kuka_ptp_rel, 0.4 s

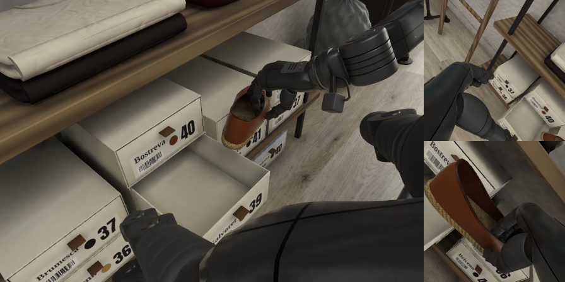R joints 20 27 -37 104 145 75 -104, 503 -261 268, 23 -25 -94, 84 -44 33, 6, tips 16 33 124, 21 52 125, 4 55 125, -13 62 121, -28 52 109. L joints 43 15 4 115 44 -89 56, 591 162 548, 9 -81 -58, -94 -27 23, 96, tips 15 12 123, 21 -106 124, 4 -106 125, -13 -107 122, -28 -104 102. Torso joints 74. Camera 613 249 654, 0 -74 -67, -100 5 -6

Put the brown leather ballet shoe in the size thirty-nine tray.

R: PTP_REL {A1 6.82, A2 -3.31, A3 -3.77, A4 -4.01, A5 4.12, A6 -9.02, A7 -4.06}
R: GRIP(0.0)
R: SET_thumb({thumb_x -1.7, thumb_y 0.0, thumb_z -0.5})
L: PTP_REL {A1 -0.02, A2 0.01, A3 0.01, A4 0.07, A5 0.01, A6 -0.02, A7 0.02}
